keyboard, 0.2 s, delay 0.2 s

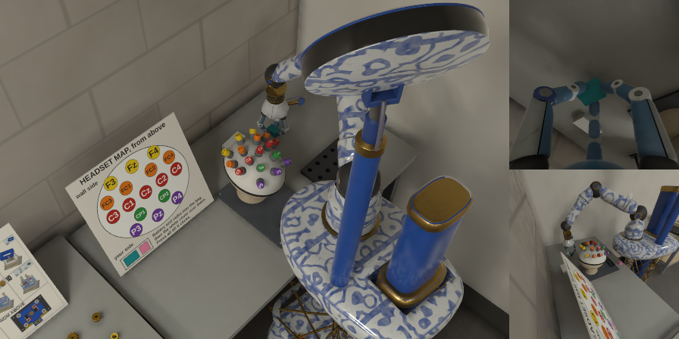R 58 1534 1373, 0 100 0, -28 0 -96, 28, tips 0 -22 146, 18 10 146, -19 12 145. Base. Camera 2331, -1 79 61, 100 1 0

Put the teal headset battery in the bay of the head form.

> r13 s20 x15 thumb 0 3 -3 index -4 -2 -4 middle 4 -2 -3
